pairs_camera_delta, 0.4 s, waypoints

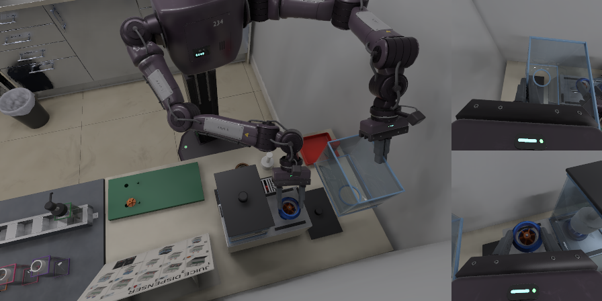R 207 173 803, 4 97 24, -100 5 0, 58. L 443 22 714, 17 89 41, -97 23 -9, 3. Base. Camera 1068, -2 -47 -88

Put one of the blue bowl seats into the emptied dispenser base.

R: position x=+0 y=+16 z=+32 rotation rx=+0.0 ry=+0.0 rz=-0.1 grip=-13 | L: position x=-1 y=-1 z=-1 rotation rx=-0.3 ry=-0.4 rz=+0.2 grip=-3 | base forward=+0 left=+0 turn_left=+0.0
